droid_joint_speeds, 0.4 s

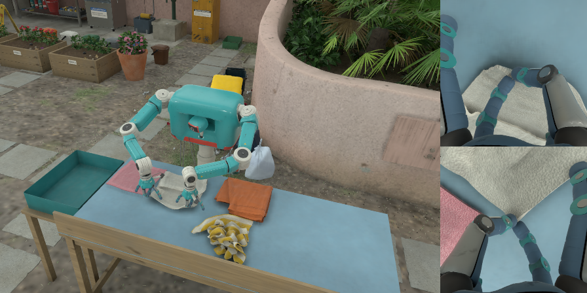R joints 68 29 -64 68 74 -88 52, 547 -148 844, -7 1 -100, 100 -4 -7, 0, tips 0 -4 122, 75 0 122, 0 8 123, -78 0 121. L joints 69 25 -66 67 75 -86 -127, 540 97 843, -6 -1 -100, 100 -1 -6, 0, tips 0 6 121, 75 0 122, 0 -7 120, -76 0 122. Torso joints 461. Base. Camera 1790 622 2095, -81 -24 -54, -32 95 5

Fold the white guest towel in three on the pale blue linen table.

[0.00, 0.00, 0.00, 0.01, 0.00, -0.01, 0.00, 1.00, 0.000, 0.000, 0.000, 0.000, 0.000, 0.000, 0.000, 0.000, 0.000, 0.000, 0.000, 0.000, 0.00, 0.00, 0.00, 0.00, 0.00, 0.00, 0.00, 1.00, 0.000, 0.000, 0.000, 0.000, 0.000, 0.000, 0.000, 0.000, 0.000, 0.000, 0.000, 0.000, 0.000, 0.000, 0.000, 0.000]
